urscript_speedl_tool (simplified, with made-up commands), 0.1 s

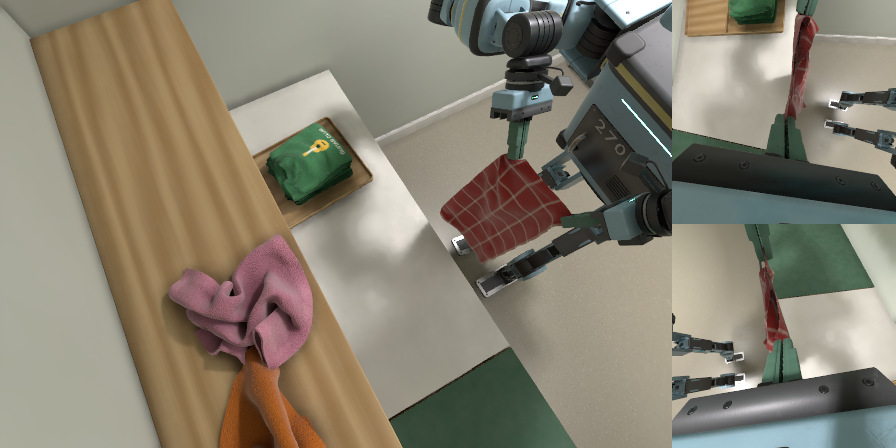R 355 642 386, 9 73 -67, -87 -26 -41, 2. L 429 635 240, -37 89 25, 88 25 41, 2. Base. Camera 1044, 0 94 35, 100 0 0

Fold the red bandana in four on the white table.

right: speedl(in_tool([-0.049, -0.018, 0.059, 0.00, 0.00, 0.00]), a=5)
right: rq_move(255)
left: speedl(in_tool([-0.027, 0.015, 0.072, 0.00, 0.00, 0.00]), a=5)
left: rq_move(251)
set_base([0.000, 0.000, 0.00])
